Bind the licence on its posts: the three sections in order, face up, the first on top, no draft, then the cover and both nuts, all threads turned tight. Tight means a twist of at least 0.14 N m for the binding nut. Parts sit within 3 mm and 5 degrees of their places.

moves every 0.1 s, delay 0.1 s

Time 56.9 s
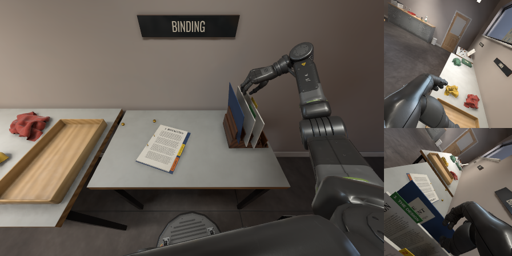C548 R569588389482594528402485490020t515529624i524564625m506564625r490540566l479539559e597574312 L374518271458547577586494550096t515512623i521394624m504394625r487393622l472396602e388515178 E490548

R502525501
R502526501
R502525500500499500500
R502521500
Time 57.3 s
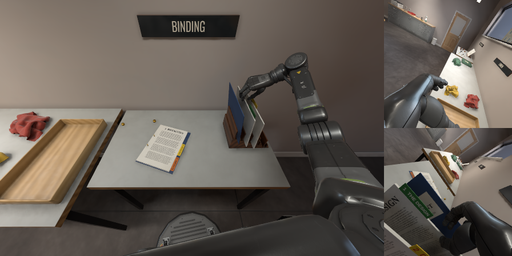C548 R569598389482594528402485490020t515529624i524564625m506564625r490540566l479539559e597578310 L374518271458547577586494550096t515512623i521394624m504394625r487393622l472396602e388515178 E490548

R502518500
R502516500
R501510500
hold
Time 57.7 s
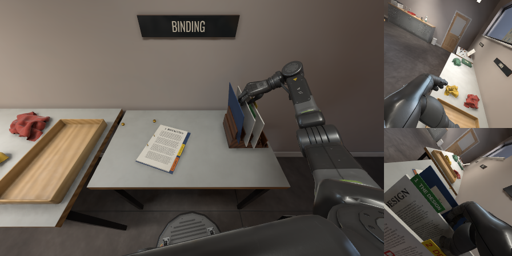C548 R570604389482594528402485489020t515529624i524564625m506564625r490540566l479539559e597581309 L374518271458547577586494550096t515512623i521394624m504394625r487393622l472396602e388515178 E490548

hold
hold
R500499501501501498500t500505500i500496500m500495500
R500499501501502495500
R499500500500503492500m500495500
